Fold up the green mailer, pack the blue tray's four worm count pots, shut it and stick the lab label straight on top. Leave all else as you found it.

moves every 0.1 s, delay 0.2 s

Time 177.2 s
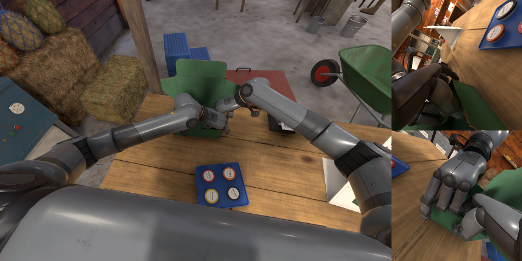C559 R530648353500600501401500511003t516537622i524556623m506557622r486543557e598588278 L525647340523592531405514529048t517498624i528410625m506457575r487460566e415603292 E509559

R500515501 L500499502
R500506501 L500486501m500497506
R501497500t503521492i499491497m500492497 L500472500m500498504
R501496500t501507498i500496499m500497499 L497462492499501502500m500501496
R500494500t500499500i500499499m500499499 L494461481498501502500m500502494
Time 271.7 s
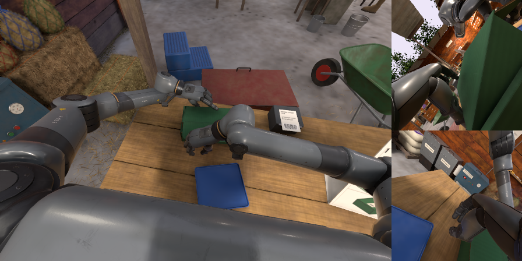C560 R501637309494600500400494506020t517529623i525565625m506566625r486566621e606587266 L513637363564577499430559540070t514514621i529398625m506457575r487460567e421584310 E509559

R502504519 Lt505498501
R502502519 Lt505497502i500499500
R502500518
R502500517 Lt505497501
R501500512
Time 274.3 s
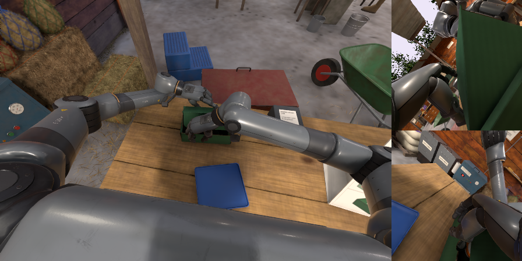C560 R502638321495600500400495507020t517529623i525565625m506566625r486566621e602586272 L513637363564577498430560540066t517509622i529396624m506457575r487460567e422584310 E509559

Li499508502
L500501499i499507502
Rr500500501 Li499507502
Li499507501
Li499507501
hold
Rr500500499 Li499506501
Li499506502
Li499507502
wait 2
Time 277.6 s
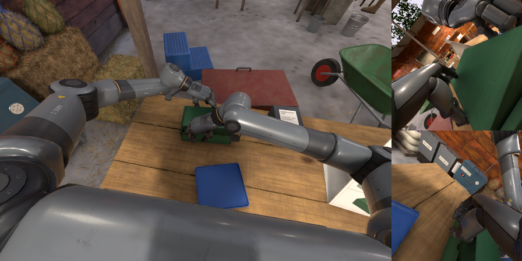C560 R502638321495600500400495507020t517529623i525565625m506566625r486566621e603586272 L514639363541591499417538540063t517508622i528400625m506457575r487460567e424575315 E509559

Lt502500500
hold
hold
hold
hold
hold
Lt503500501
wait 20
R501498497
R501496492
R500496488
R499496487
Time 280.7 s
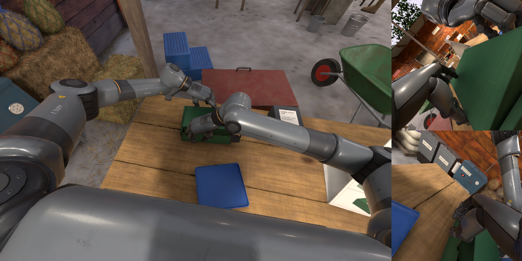C560 R502637319495600500400495507020t517529623i525565625m506566625r486566621e603586271 L514640363540592499417537541064t518509622i528401625m506457575r487460567e424575315 E509559

R499496487 L501506499501499502500t502499500
R499496487 L500506499
R499494487 Lt502499500
R500492488
R500495493 Lt502499501
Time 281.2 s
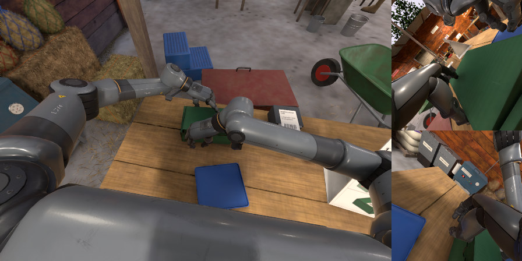C560 R501634311495600500400495507020t517529623i525565625m506566625r486566621e605586268 L514640363540592500416536541063t518508622i528402625m506457575r487460567e424575315 E509559

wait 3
Lt502498500
hold
L501505499
hold
Lt502500500
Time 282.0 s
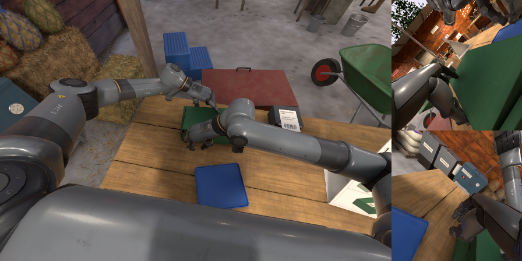C560 R501634310495600500400495507020t517529623i525565625m506566625r486566621e606586267 L514640363540592500416536541063t518508622i528402625m506457575r487460567e424575315 E509559

hold
R501500500
hold
hold
R500500501
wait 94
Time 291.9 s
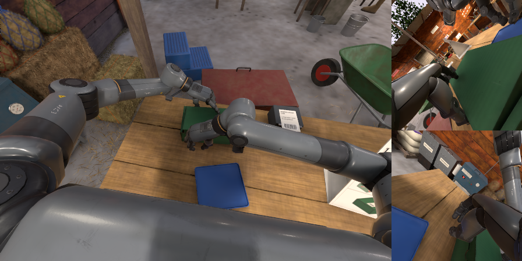C560 R501633310495600500400495507020t517528623i525565625m506566625r486566621e606586267 L514640363540592500416536541063t517509622i528402625m506457575r487460567e424575315 E509559

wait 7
Rt500499500i500502500
Rt500491502i501511502m500505501r500496498
Rt499477502i502525502m500519502r501483487
Rt500468500i503531500m500531502r502474468
Rt500468497i503527497m500534499r501479456
Rt501478496i502517497m500524498r500491461
Ri501509497
Rt500496499r500501491
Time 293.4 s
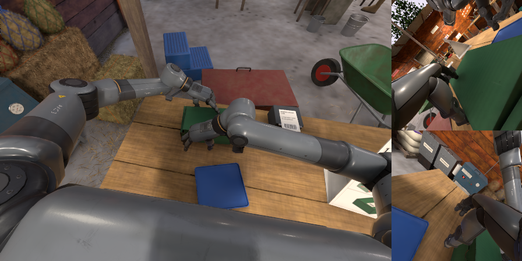C560 R501633310495600500400495507095t517491623i529602625m506603626r487539576e606586267 L514640363540592500416536541063t517509622i528402625m506457575r487460567e424575315 E509559

Rr500501497
Ri500501500
R501500500t500508502i499495502m500498500
R511496496t500512502i499486502m500493500
R523491491t500510501i498484501m500489499
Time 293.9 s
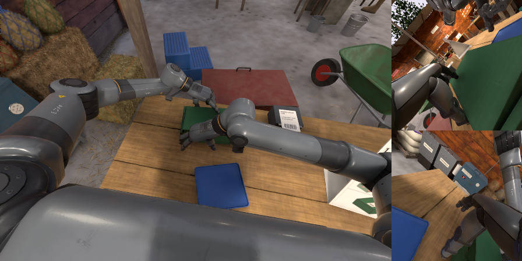C560 R501633310495600500400495507096t517488622i529605624m506606625r487540567e606586267 L514640363540592500416536541063t517509622i528402625m506457575r487460567e424575315 E509559

R532490490501498498500t500510500m500489500
R536492491502496496500t500511500i499491500m500488500
R534496497504493492500t500512500i499488500m500488500
R530500503506490489500t500513500i499488500m500488500 L500504500t503500500
R527502506507489488500t500512500i499489500m500488500 L500493500
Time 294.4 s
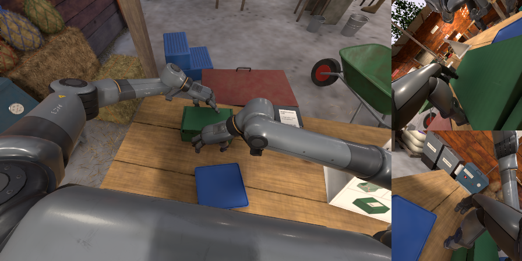C560 R516629306499600503400499503067t517505624i527587625m506591625r487540567e616575259 L514640363540592500416536541063t517509622i528402625m506457575r487460567e424575315 E509559

R527503506507489488500t500510500i499489500m500488500 L500479500
R528503506507488488500t500509500i499495500m500488500 L500469496500497504500i500501500e486473504
R528503505507488488500t500501500i500499500m500499500 L498468490499495506500t498503500i501489498
R528503505507489488500t500506499i500495499m500496499r500500499 L497478480498492509500t497504500i501486497
R527503505508489488500t499500500i500497500m500498500r500499500 L495491473498490512500
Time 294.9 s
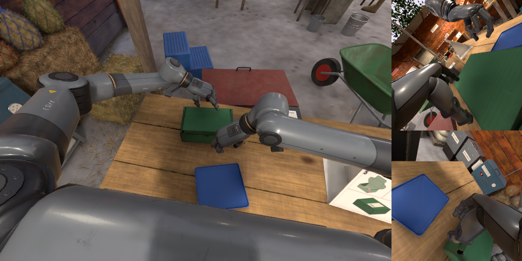C560 R533630309520596519405524482034t517521624i526571625m506573625r487540567e619568257 L514629361535594501413532537062t520509622i528406626m506457575r487460567e418565316 E509559

R528504505508489488500t500504500m500495500r500500501 L494498469498489514500
R528504506507489489500t500507499i500497499m500497499r500500499 L494498469497489514500i500498500
R528504506507489488500t502521495i499490497m500491497r500500497 L496498470497489514500
R528504506508489488500t500501500i500499500m500499500r500501500 L496500471497489514500
R528504505507488488500i500504501r500500501 L496506479498492510500
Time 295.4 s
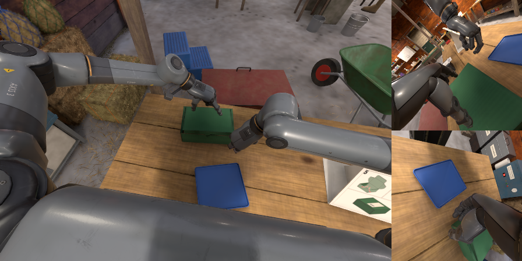C560 R548632312533587536416545469025t517527623i525567624m506569624r487540566e622563254 L510627347513599502403512519071t517513622i529395624m506457575r487460567e411547315 E509559

R528504505507489488500 L497513488499495505500
R528504505508489489500 L499518493499498502500
R528504506507489489500t500498500 L500518496
R528505506507489488500 L499516498
R529505506508489488500 L500513498
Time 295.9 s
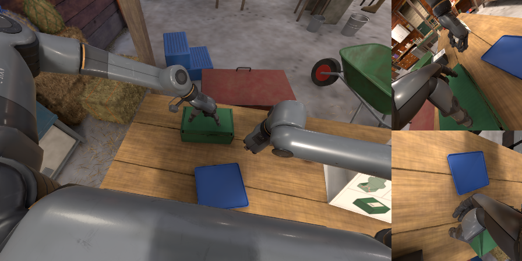C560 R565633316541571557438568460026t517526623i525568624m506568624r487540566e624559247 L509633338500600500400500509071t517513622i529395624m506457575r487460567e414543316 E509559

R529504505508488488500 L500512499
R529504505508488488500 L500511499
R529505505507489489500 L500507499
R529504506507489489500
R530504506508489488500
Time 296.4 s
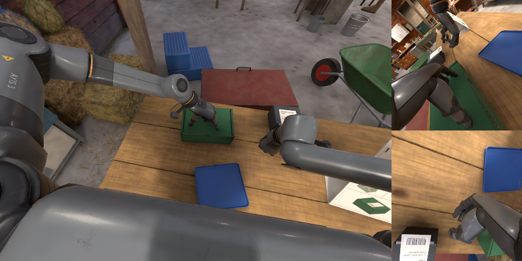C560 R580635319541554573462583460027t517525623i525568625m506568624r487540566e626555240 L509638338501600500400500509071t517513622i529395624m506457575r487460567e415546316 E509559

R529505506508489488500 Lt500499500
R526505505506490490500
R521503505505492492500
R516502503504494494500
R512502503503496495500
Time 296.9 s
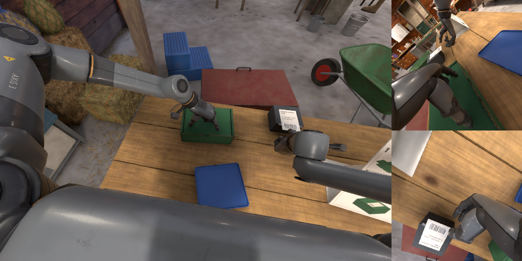C560 R595637323535536586488593466027t517525623i525568625m506568624r487540566e626552233 L509638338500600500400500509072t517514621i529395624m506457575r487460567e414546317 E509559

R507501502502498497500
Lt500498500
R500500500 Li500501500
hold
Lt500497501
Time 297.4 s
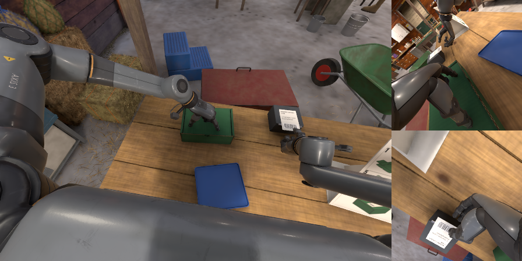C560 R599637324532531590495595469027t517525623i525568625m506568624r487540566e626551232 L508638338501600500400501509071t517513621i529394624m506457575r487460567e414546316 E509559

Lt500496501
Lt501494501i500502500
Li500504501
Li499505501
Lt500496501i499507502
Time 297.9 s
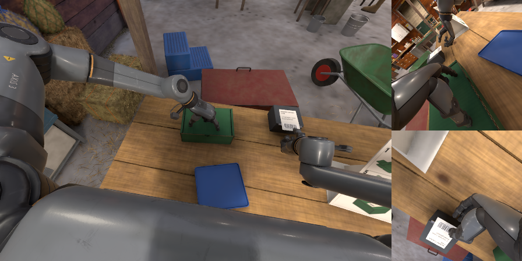C560 R599637324532531590495595469027t517525623i525568625m506568624r487540566e626551232 L508638338500600500400500508069t517511621i529394623m506457575r487460567e415546317 E509559

Li499508502
L500503500i499509503
Li499510503
Li499511503
Li499512503
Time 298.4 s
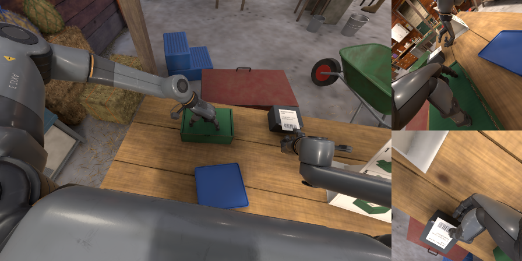C560 R599637324532531590495595469027t517525623i525568625m506568624r487540566e626551232 L509638338501600500400501509067t517511622i529398624m506457575r487460567e415546317 E509559

Lt501497501
R499500501 Li499511502
L497504500
hold
hold
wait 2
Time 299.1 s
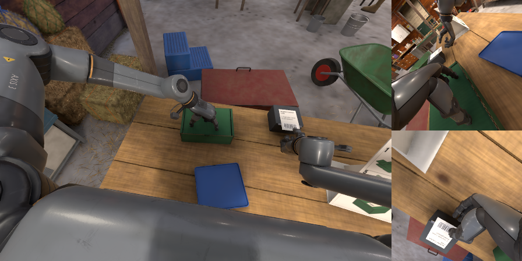C560 R599637324532531590495595469027t517525623i525568625m506568624r487540566e626552232 L509638338501600500400501509063t517509622i528402625m506457575r487460567e414547317 E509559

Lt500499500
hold
hold
R501500500 L498505500t501499500
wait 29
R502506505 L498493500t501493502i499513503
R505511509 L497482502t500491503i499509502
